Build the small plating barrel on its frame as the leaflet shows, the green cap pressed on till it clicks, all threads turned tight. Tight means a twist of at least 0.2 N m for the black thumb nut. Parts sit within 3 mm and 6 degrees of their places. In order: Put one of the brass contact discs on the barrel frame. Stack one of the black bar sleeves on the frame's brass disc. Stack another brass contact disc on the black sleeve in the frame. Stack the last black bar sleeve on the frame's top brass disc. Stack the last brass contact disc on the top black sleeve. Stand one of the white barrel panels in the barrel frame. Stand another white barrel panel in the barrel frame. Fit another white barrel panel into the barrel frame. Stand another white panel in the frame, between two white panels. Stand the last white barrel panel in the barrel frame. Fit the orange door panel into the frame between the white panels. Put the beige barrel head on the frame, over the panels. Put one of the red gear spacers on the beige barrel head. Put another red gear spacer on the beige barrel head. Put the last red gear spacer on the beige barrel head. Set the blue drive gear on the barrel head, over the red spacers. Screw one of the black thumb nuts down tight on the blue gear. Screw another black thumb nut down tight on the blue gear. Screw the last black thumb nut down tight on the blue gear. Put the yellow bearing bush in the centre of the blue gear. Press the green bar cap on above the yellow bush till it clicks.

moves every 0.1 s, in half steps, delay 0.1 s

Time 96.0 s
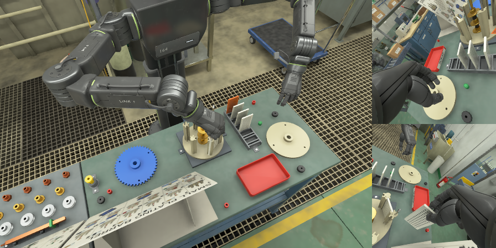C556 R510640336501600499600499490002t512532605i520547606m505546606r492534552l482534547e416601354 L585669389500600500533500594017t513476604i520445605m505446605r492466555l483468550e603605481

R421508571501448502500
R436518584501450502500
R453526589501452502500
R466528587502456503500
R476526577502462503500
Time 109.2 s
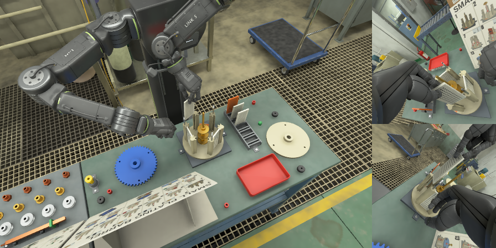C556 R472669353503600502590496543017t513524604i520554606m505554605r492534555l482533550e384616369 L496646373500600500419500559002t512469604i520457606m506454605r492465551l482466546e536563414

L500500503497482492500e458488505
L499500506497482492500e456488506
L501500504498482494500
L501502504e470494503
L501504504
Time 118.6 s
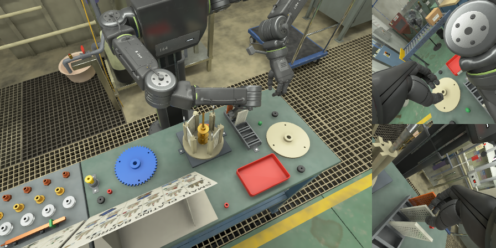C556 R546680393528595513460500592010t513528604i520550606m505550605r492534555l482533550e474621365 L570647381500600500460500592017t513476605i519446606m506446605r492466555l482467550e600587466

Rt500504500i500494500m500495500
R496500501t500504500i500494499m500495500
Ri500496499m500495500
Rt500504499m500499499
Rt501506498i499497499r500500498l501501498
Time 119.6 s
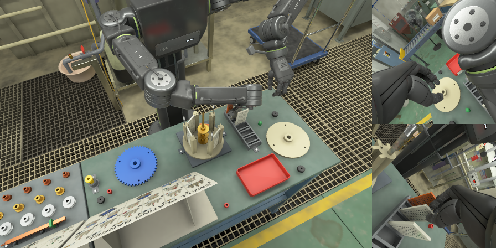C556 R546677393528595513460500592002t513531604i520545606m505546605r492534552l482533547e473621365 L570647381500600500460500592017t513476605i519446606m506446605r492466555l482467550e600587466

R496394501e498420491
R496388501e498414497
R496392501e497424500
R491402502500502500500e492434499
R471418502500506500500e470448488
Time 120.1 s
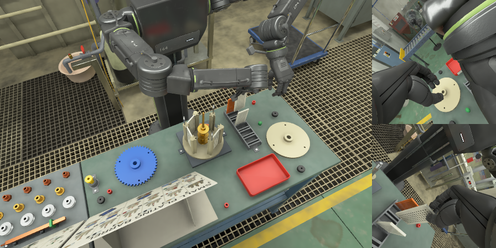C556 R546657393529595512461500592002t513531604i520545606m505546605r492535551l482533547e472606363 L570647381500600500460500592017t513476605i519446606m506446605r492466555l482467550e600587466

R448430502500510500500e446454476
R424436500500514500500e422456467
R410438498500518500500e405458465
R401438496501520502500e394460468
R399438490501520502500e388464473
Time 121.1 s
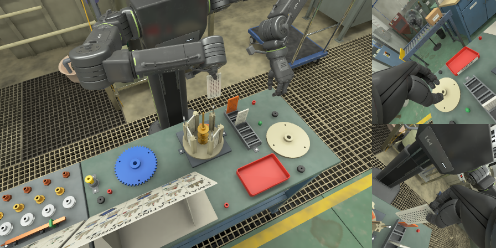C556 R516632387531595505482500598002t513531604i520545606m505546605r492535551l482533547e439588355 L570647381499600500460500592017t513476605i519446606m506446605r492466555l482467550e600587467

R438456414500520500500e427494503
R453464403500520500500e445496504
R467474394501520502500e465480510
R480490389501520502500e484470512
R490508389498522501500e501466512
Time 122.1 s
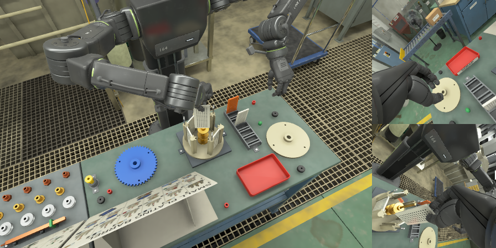C556 R506635351531595498509499600002t513531604i520545606m505546605r492535551l482533547e425586355 L570647381500600500460500592017t513476605i519446606m506446605r492466555l482467550e600587467

R498580494e501540489
R498552501
hold
hold
hold
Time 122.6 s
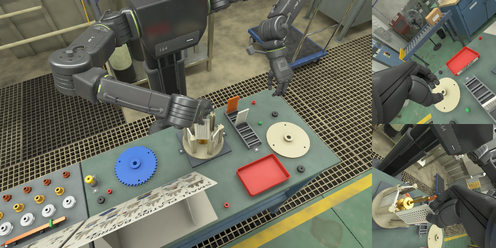C556 R506646350531595496511500599002t513531604i520545606m505546605r492535551l482533547e424591354 L570647381500600500460500592017t513476605i519446606m506446605r492466555l482467550e600587467

hold
hold
R498498501504502502500
R498498501510504503500
R500500500512504503500
R500500500512504503500
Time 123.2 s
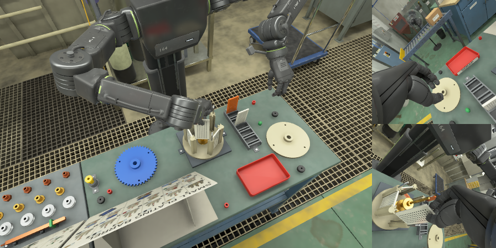C556 R506646351530595499513497599002t513531604i520545606m505546605r492535551l482533547e425592354 L570647381500600500460500592017t513476605i519446606m506446605r492466555l482467550e600587467

R500502500
R498506501
R498510501
R498512501500502500500
R498512501
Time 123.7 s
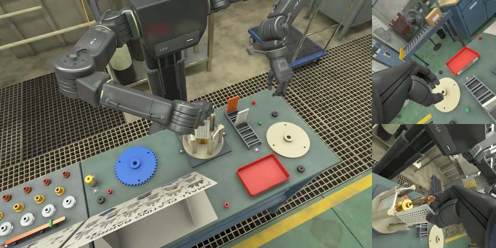C556 R506647350529596503514493599002t513531604i520545606m505546605r492535551l482533547e426594353 L570647381500600500460500592017t513476605i519446606m506446605r492466555l482467550e600587467

R498512501
R497512502
R498512504
hold
hold
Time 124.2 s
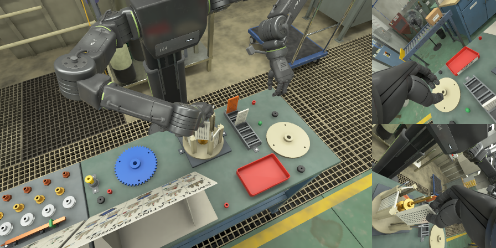C556 R506649350529596502515493599002t513531604i520545606m505546605r492535551l482533547e426595353 L570647381500600500460500592017t513476605i519446606m506446605r492466555l482467550e600587467

R498502501
hold
hold
R498492501
R498482501
R498472501e504486502
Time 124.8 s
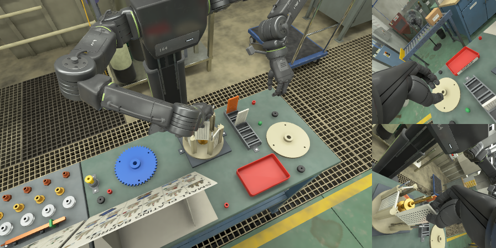C556 R506649350529596502515493599002t513531604i520545606m505546605r492535551l482533547e426595353 L570647381500600500460500592017t513476605i519446606m506446605r492466555l482467550e600587467

R498470501e502484503
R497476502e504486502
hold
hold
hold
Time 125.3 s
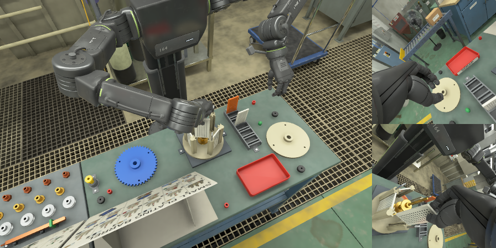C556 R506645350529596502515493599002t513531604i520545606m505546605r492535551l482533547e425592353 L570647381500600500460500592017t513476605i519446606m506446605r492466555l482467550e600587467

hold
R500502503503502500500
R500508503506504501500
R500518503
R498526501503504500500
R498526501
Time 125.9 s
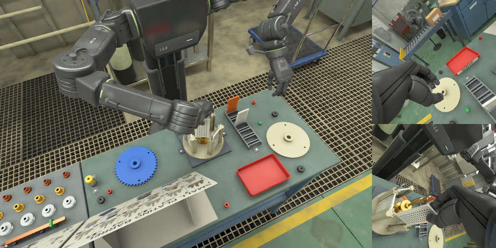C556 R506646351528596504516491598002t513531604i520545606m505546605r492535551l482533547e426593353 L570647381500600500460500592017t513476605i519446606m506446605r492466555l482467550e600587467

R498520501
R498516501
R498512501
hold
hold
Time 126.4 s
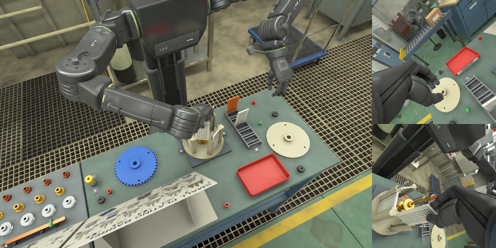C556 R506650350528596504517491598002t513531604i520545606m505546605r492535551l482533547e426596353 L570647381500600500460500592017t513476605i519446606m506446605r492466555l482467550e600587467

hold
hold
hold
R498510504
R498524504
R497538502e508516497
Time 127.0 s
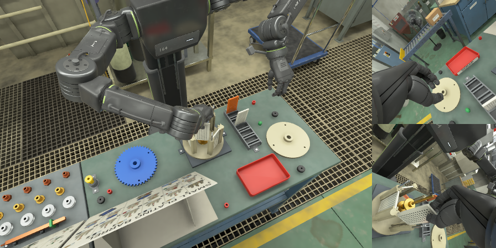C556 R506652351528596504517491598002t513531604i520545606m505546605r492535551l482533547e426597353 L570647381500600500460500592017t513476605i519446606m506446605r492466555l482467550e600587467

R498548501e510518497
R498560501
R498572501
R497582502
R498584501e515544496
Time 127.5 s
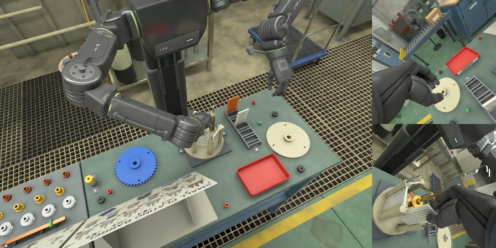C556 R506663350528596504517491598002t513531604i520545606m505546605r492535551l482533547e427601352 L570647381500600500460500592017t513476605i519446606m506446605r492466555l482467550e600587467

R497572502e518536497
R500556503
R498538504
R498522501
R498512501
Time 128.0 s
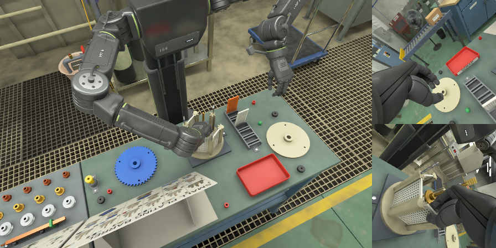C556 R506675351528596504517491598002t513531604i520545606m505546605r492535551l482533547e429607351 L570647381500600500460500592017t513476605i519446606m506446605r492466555l482467550e600587467

R498508501t501503499i500498499
Rt500501500i500499500m500499500
R498502501t500499500i500501500m500501500
Rt500499500m500502500
Rt500498500i500502500m500502500
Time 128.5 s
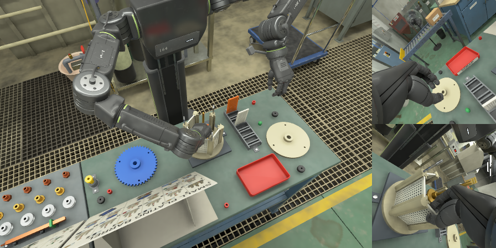C556 R506677350528596504517491598005t513529604i520546606m505547605r492535551l482533547e430609351 L570647381500600500460500592017t513476605i519446606m506446605r492466555l482467550e600587467

Rt500498500i500503500m500503500
Rt500496500i500504500m500504500
Rt500498500i500506500r500500502l500500501
hold
R497496502m500501500l500499502 L497500502
R497480502i500501499r499500502l500499502 L485512504
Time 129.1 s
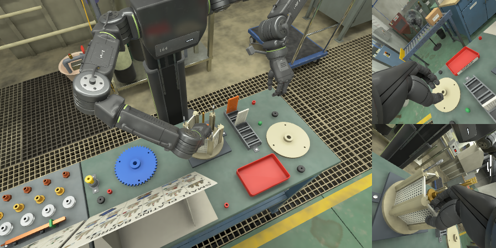C556 R506677350528596504517491598013t513526604i520552606m505552605r492535552l482533548e430609351 L570647381500600500460500592017t513476605i519446606m506446605r492466555l482467550e600587467

R497460502t500498500i500502499m500502500l500500501 L469526506
R498428501m500502500l500500501e491464502 L447550510
R498408501r500500501e490454503 L428568515
R498412501500510500500e485452504 L415582518
R498432504500520503500e476462506 L409586517
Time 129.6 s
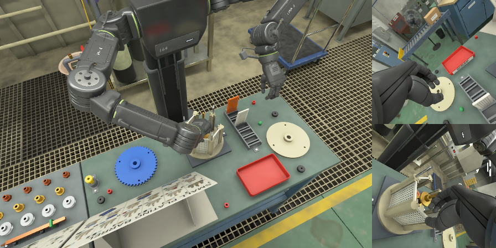C556 R506668350529596504517491598017t512525604i520554605m505554605r491535554l482533549e428604352 L564653382500600500460500592017t513476605i519446606m506446605r492466555l482467550e599588462

R498458504501530504500r500499501e471480505 L418576515
R498474504501538504500e465494504 L434562513
R500482503501542504500 L457538510
R500484503501546504500
R498484504501548504500 L491506505
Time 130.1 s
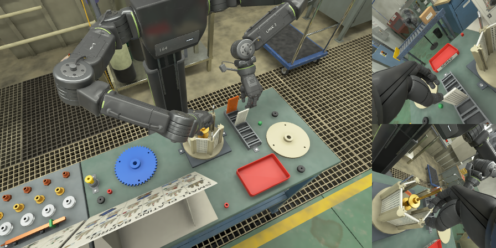C556 R506659350526596498536492593017t512524604i520554605m505554605r491534555l482532550e422599353 L549667384500600500460500592017t513476605i519446606m506446605r492466555l482467550e597593447

R498484504501550504500
R497484502501552504500
R497484502502552506500
R496484501504552505500e473480511
R496484501504552505500
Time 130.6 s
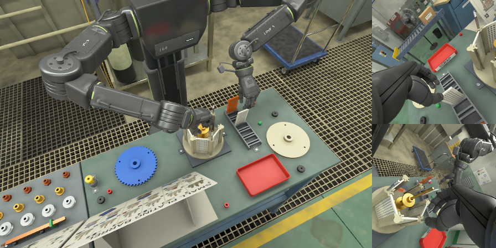C556 R506656350521597491565493575017t512524604i520554605m505554605r491534555l482532550e415595355 L548668385500600500460500592017t513476605i519446606m506446605r492466555l482467550e596594446

R496484501504552505500
R496484501504554505500
R496486501504554505500
R494486499504554502500e490466513
R493486498504552502500e489474511
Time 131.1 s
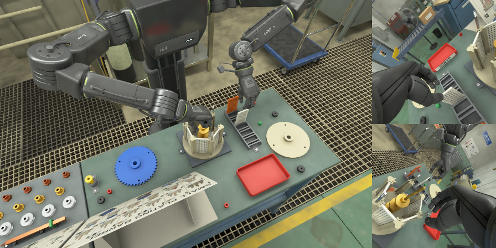C556 R505654350513598487588495547017t512524604i520554605m505554605r491534555l482532550e411588357 L548668385500600500460500592017t513476605i519446606m506446605r492466555l482467550e596594447

R492486499504552502500e487482510
R492488499505552504500e492482509
R492490499507552502500e490488507
R490490497507554502500e491498505
R492490496506554501500e488508501
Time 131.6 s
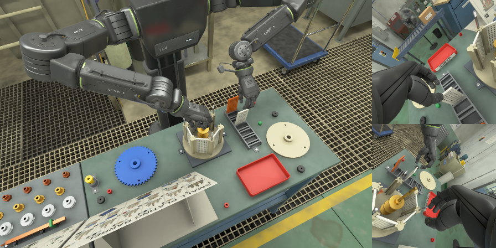C556 R503651349506599487599496510017t512524604i520554605m505554605r491534555l482532550e408583360 L548668385500600500460500592017t513476605i519446606m506446605r492466555l482467550e596594446

R491490495506554501500e493508500
R489492496506554501500
R489492496506554501500
R489492496506554501500
R489492496504554499500
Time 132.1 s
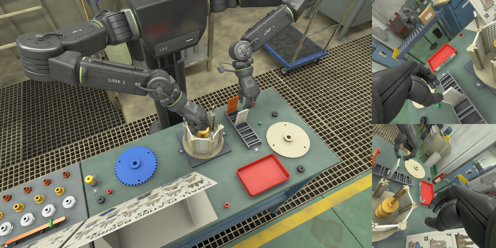C556 R501650348501599490597497477017t512524604i520554605m505554605r491534555l482532550e407584360 L548668385500600500460500592017t513476605i519446606m506446605r492466555l482467550e596594447

R489492496504554499500
R486494495506554498500
R486494495506552498500
R486494495506552498500e517488499
R488494494504552499500e519488498
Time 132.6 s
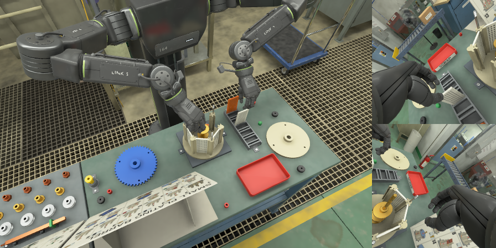C556 R498649347498600495581498441017t512524604i520554605m505554605r491534555l482532550e408583360 L548668385500600500460500592017t513476605i519446606m506446605r492466555l482467550e596594447

R489494496504552499500e523486497
R489492496503552498500
R488492497503550498500
R488492497503548498500
R490492497503540498500
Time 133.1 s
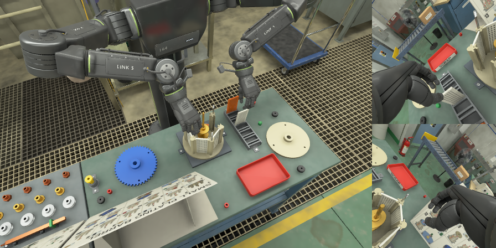C556 R497648346499600498558499419017t512524604i520554605m505554605r491534555l482532550e411581360 L548668385500600500460500592017t513476605i519446606m506446605r492466555l482467550e596594446

R493494498503532498500
hold
R497498502500510500500
hold
hold
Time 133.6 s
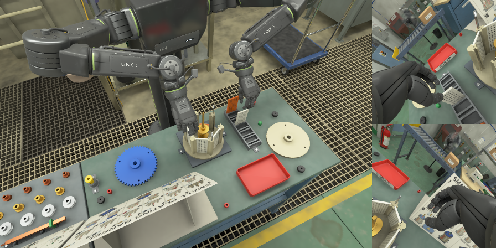C556 R495647345500600500540500408017t512524604i520554605m505554605r491534555l482532550e413580359 L548668385500600500460500592017t513476605i519446606m506446605r492466555l482467550e596594446

R498498501
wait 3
R500498503
L501500502
R501500504
hold
R500500503
hold
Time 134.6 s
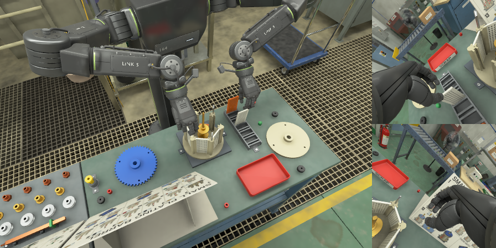C556 R496647345499600500540500408017t512524604i520554605m505554605r491534555l482532550e414580359 L548668385500600500460500592017t513476605i519446606m506446605r492466555l482467550e597594447

hold
L501504502
L504512499
L506522498499502498500
L506528498
L503528498
L502528499500500500500
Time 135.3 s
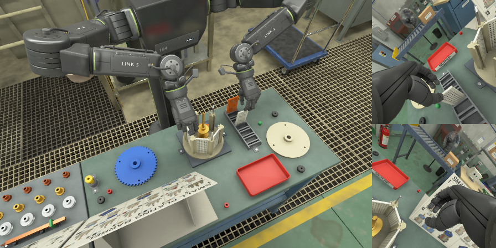C556 R495647345500600500540500408017t512524604i520554605m505554605r491534555l482532550e414580359 L549671384500600500461500592017t513476605i519446606m506446605r492466555l482467550e597596446

L500532500
L498536501
L500534503e493518485
L500528503t500496500i500504500m500503500
L500518503t500494500i500506500m500505500
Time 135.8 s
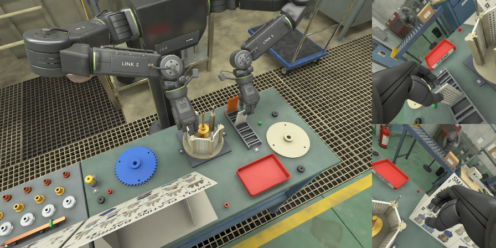C556 R495647345499600500540500408017t512524604i520554605m505554605r491534555l482532550e414580359 L550678384500600500461500592017t513476605i519446606m506446605r492466555l482467550e597600444

L498510501t500494500i500507500m500505500
Lt500494500i500507500m500505500
Lt500494500i500507500m500505500
Lt500494500i500506499m500505500
Lt500499499i500502499m500505500
